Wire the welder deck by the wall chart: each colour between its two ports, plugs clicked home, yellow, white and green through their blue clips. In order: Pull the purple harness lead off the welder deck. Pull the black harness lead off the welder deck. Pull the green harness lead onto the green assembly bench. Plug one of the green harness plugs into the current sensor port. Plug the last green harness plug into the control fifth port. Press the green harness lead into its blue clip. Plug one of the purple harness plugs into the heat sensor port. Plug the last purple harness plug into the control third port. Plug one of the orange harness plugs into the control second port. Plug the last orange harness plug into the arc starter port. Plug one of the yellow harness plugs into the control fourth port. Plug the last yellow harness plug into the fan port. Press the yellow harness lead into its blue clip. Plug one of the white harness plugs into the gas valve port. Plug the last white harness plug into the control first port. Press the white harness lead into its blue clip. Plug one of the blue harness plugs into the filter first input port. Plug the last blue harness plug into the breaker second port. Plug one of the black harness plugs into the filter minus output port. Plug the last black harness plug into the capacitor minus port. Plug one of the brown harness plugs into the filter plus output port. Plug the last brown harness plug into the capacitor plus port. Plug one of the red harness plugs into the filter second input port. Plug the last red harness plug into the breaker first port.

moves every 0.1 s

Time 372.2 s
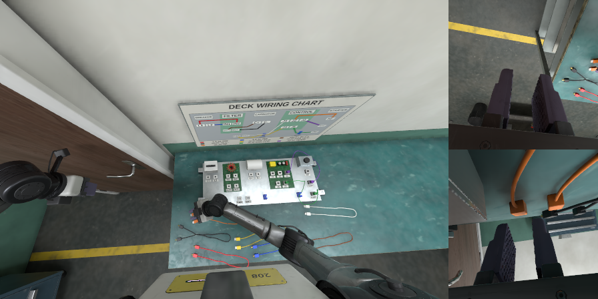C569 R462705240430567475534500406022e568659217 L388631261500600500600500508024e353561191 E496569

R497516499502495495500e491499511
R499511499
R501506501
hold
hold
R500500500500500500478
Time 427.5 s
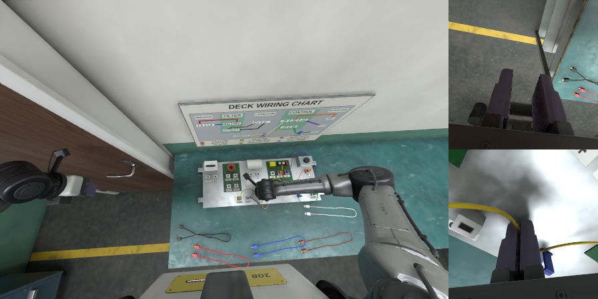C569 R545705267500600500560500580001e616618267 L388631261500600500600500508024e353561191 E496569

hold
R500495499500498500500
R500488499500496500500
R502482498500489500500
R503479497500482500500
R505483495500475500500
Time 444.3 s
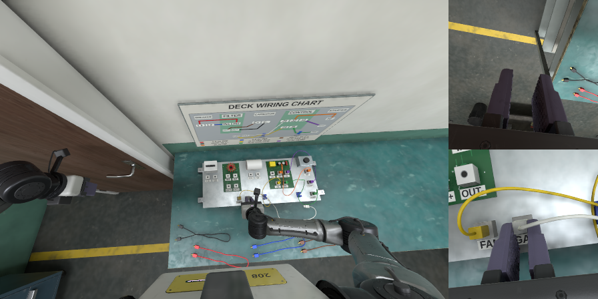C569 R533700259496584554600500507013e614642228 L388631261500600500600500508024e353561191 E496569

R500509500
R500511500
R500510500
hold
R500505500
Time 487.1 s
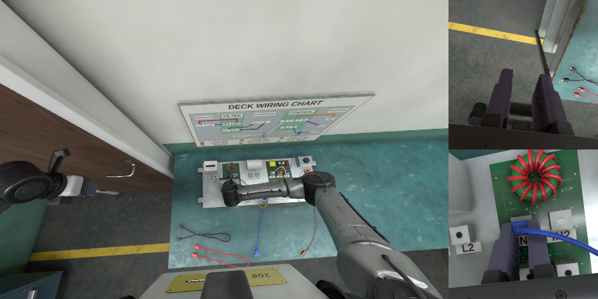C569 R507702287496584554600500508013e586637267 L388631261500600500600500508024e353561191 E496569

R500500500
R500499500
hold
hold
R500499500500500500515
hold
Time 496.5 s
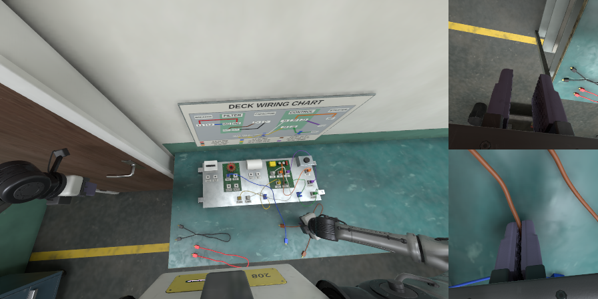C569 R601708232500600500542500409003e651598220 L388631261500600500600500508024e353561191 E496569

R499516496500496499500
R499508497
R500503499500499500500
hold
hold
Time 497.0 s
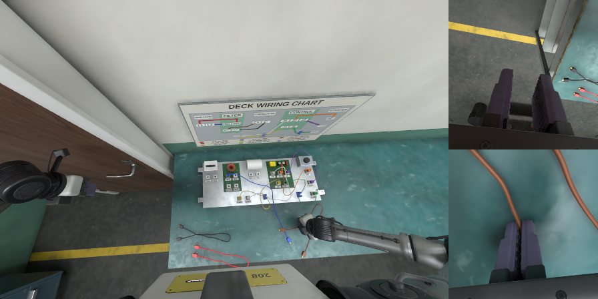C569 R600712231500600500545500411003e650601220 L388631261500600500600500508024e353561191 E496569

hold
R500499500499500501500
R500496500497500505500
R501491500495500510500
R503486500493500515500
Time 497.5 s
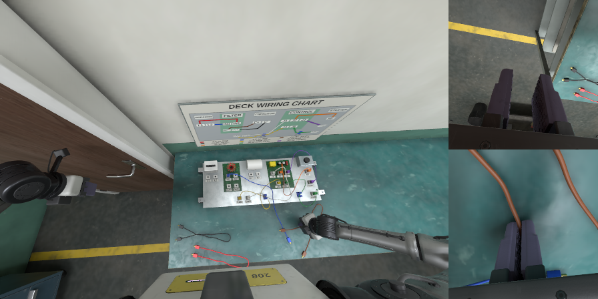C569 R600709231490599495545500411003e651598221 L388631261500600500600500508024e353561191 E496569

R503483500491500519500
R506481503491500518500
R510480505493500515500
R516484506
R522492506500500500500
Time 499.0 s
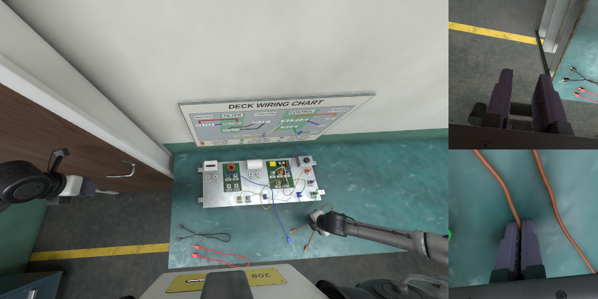C569 R613711235500600500545500411003e652595222 L388631261500600500600500508024e353561191 E496569

hold
R500500500500500500511
hold
hold
hold
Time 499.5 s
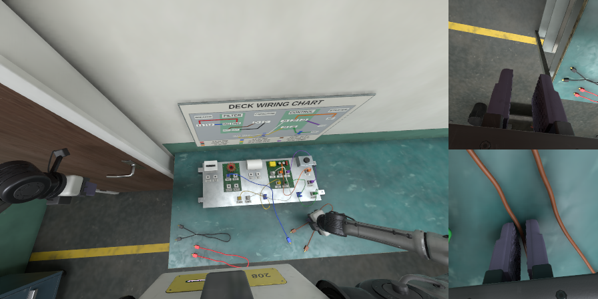C569 R613711235500600500545500411014e652595222 L388631261500600500600500508024e353561191 E496569

hold
hold
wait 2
R499493499500500500514
R499484499500499500500
R498473499499496502500
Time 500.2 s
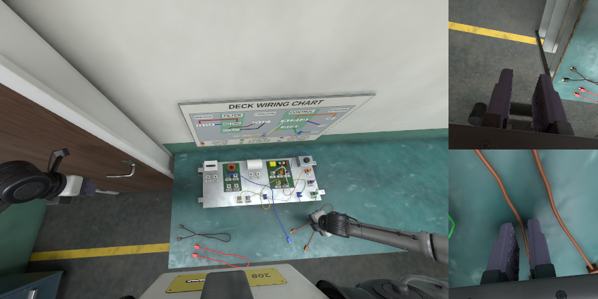C569 R613707235500600499546500411014e653592221 L388631261500600500600500508024e353561191 E496569

R495467498498492505500
R489464495495485509500
R483465493491478512500
R480472492489474513500
R478480492487472513500
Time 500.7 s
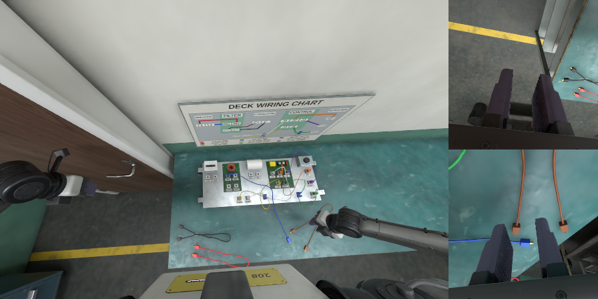C569 R606690232485597483573499432028e656579221 L388631261500600500600500508024e353561191 E496569

R477488491485472513500
R476492493484472512500
R476495493483472509500
R475498493483472507500
R475501493482472506500
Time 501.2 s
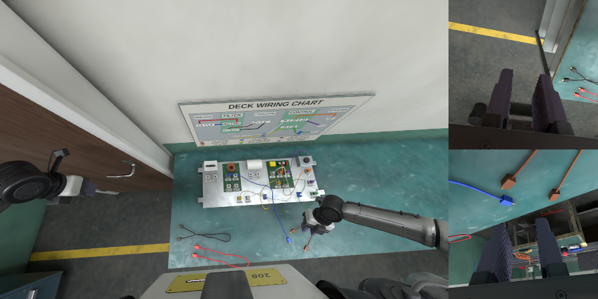C569 R593687227487584448597500476028e653589226 L388631261500600500600500508024e353561191 E496569

R475503493481472504500
R475505493481472501500
R476507493481472499500
R478509493482473498500
R481511493485476497500
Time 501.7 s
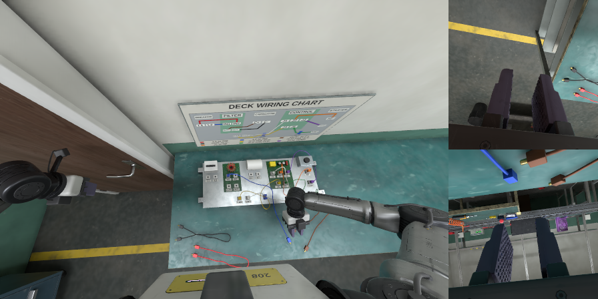C569 R581691224519562424597500524028e639613239 L388631261500600500600500508024e353561191 E496569

R485513494488480497500
R490512495491485497500
R495507497495492498500
R499503499499497499500
hold
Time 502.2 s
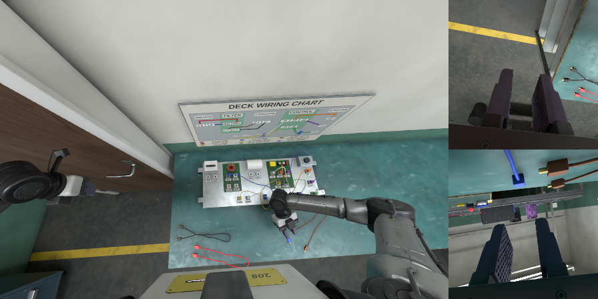C569 R578695222535553423591500541028e628625244 L388631261500600500600500508024e353561191 E496569

hold
R503505492
R507510484
R510517479
R509522480
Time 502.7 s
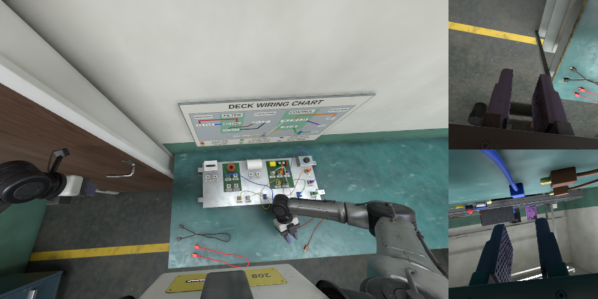C569 R580698217535553423591500542028e629625241 L388631261500600500600500508024e353561191 E496569

R507523485
R504521489e495506498
R502516495
R500511500
R500505500
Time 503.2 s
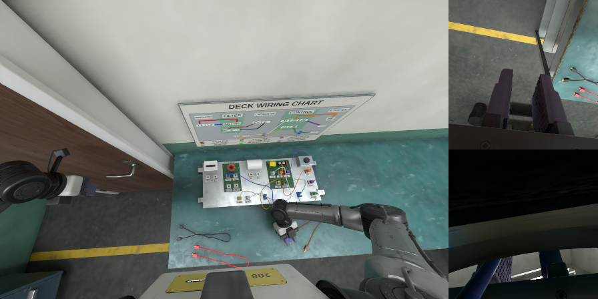C569 R583708212535553423591500541028e626629239 L388631261500600500600500508024e353561191 E496569

hold
hold
R500503500501500500472
hold
hold
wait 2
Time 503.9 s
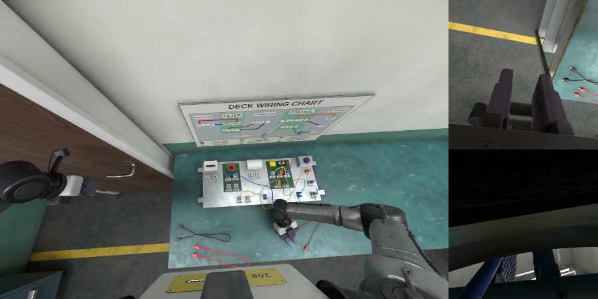C569 R582708212535553423591500541013e626629240 L388631261500600500600500508024e353561191 E496569

hold
hold
hold
R501494499
R501484498500500500500
R501471498499501500500
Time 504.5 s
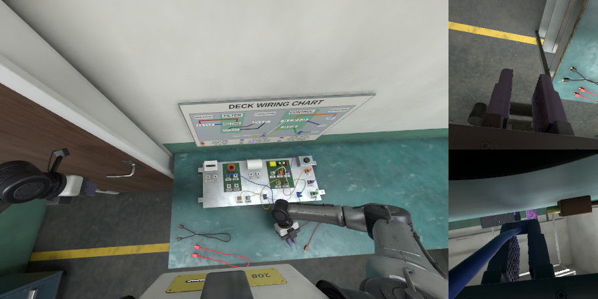C569 R583704212535553423591500541013e628627239 L388631261500600500600500508024e353561191 E496569

R500463498498501499500
R499457498497501499500
R498453499496502498500
R498449499495502498500
R497447499494502498500
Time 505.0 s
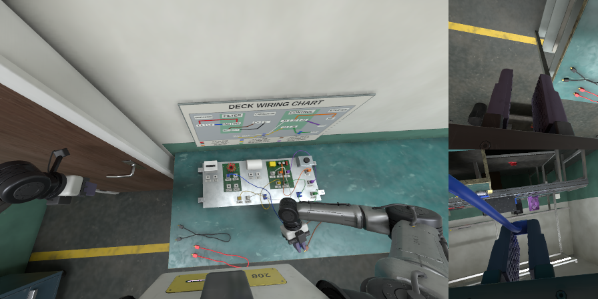C569 R582680211534548419592500539013e636618239 L388631261500600500600500508024e353561190 E496569

R495447498493503498500
R492446498493504497500
R485446495493506497500
R475450491493509498500
R463461486494513499500e494505507
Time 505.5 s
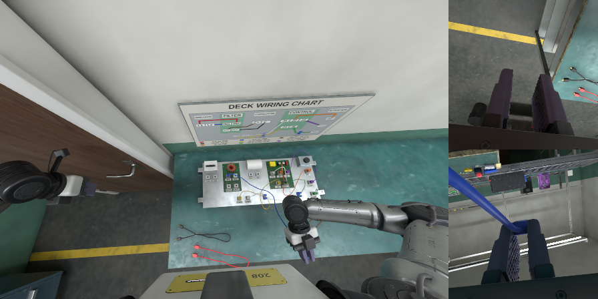C569 R576656209528539412595500530013e639612240 L388631261500600500600500508024e353561191 E496569

R452474481495516499500
R445488479497517499500
R441498478499518500500
R439503480500517501500
R438504484502516501500
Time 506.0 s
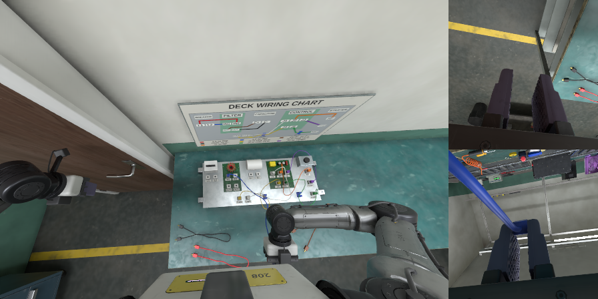C569 R545650197500535406600500500013e629625241 L388631261500600500600500508024e353561191 E496569

R437505488503515500500
R437506491503515500500
R437508494504513500500
R437509497505512499500
R436509500506511499500
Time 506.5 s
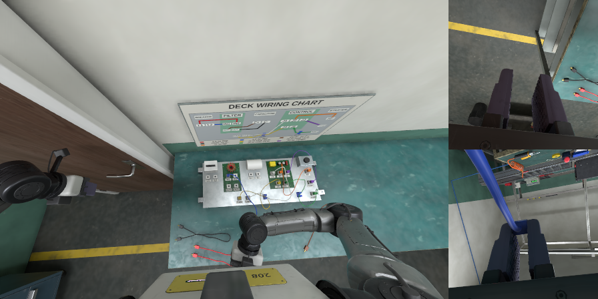C569 R514654193480542411597500478013e606643241 L388631261500600500600500508024e353561191 E496569

R436510504506511499500
R437511508508508498500
R438511514510505497500
R441512522513501496500
R445513530516497495500
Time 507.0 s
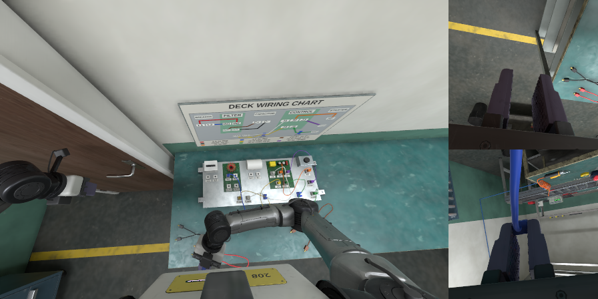C569 R482660200476558422595500470013e576652244 L388631261500600500600500508024e353561191 E496569

R452513538519491495500
R460513545522486495500
R469512551524482496500
R477512555525479497500
R485512556526476499500
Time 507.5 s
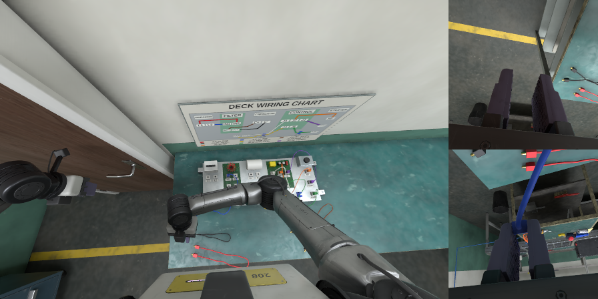C569 R465666225500586448600500500013e546641263 L388631261500600500600500508024e353561191 E496569

R490512557526475501500
R497513555524474504500
R502513555523473506500
R510514554521472507500e509472528
R516514553519472508500e520475527
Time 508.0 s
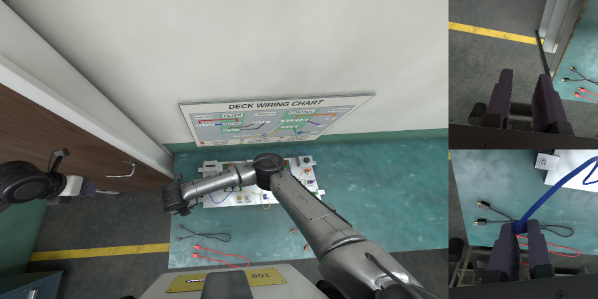C569 R465673253506599489588500547013e540625279 L388631261500600500600500508024e353561191 E496569

R525515551516471510500e534479525
R532516547514473511500e545484521
R537518544515481512500
R537521539515493514500
R531523527515509513500
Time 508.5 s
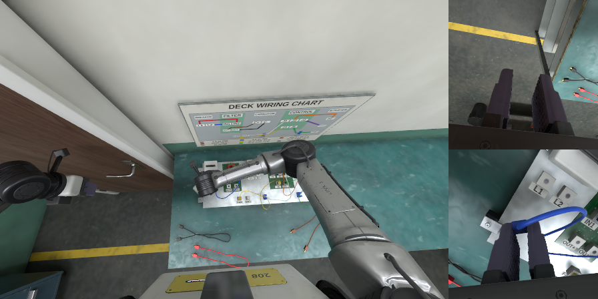C569 R481683276484598516570500572013e563618288 L388631261500600500600500508024e353561190 E496569

R524523516515522512500
R517521508514530510500
R513519506513532508500e509529474
R510516509512532505500e499525476
R506514512510530504500e492521480
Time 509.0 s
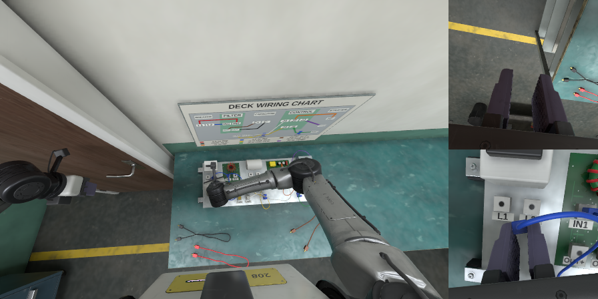C569 R489692282487588546596500528013e573631277 L388631261500600500600500508024e353561191 E496569

R504510513507524502500
R503507512505516501500
R501503508503508500500
R500501503501503500500
hold
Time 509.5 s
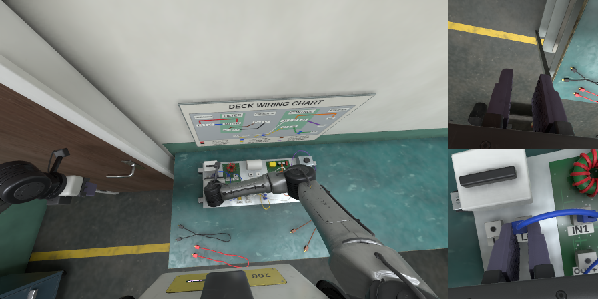C569 R490695286496585553600500508013e570636272 L388631261500600500600500508024e353561191 E496569

hold
R500505499
R499510499
R499511499
R500508499
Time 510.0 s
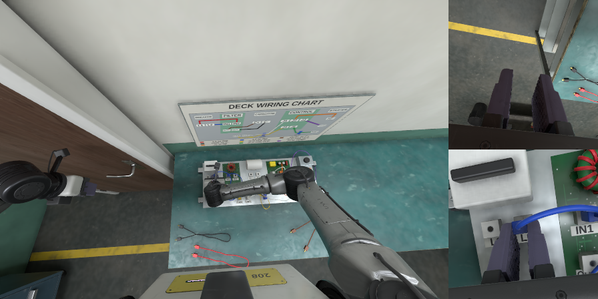C569 R490699286496585553600500508013e570637271 L388631261500600500600500508024e353561191 E496569

R500506500
R500506500
R500505500
R500507500
hold
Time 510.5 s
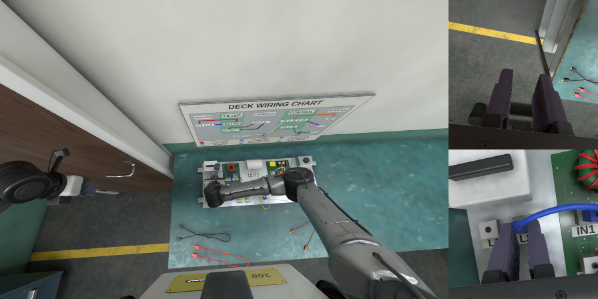C569 R490700286496584554600500508013e569637270 L388631261500600500600500508024e353561191 E496569

hold
R500502500
R500499500
R500498501
R500498502e499496504
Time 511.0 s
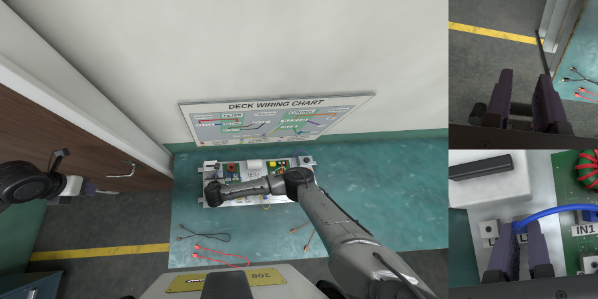C569 R490699286496585553600500508013e570637270 L388631261500600500600500508024e353561191 E496569

hold
R499500501
R500503500
R500505500
R500505500
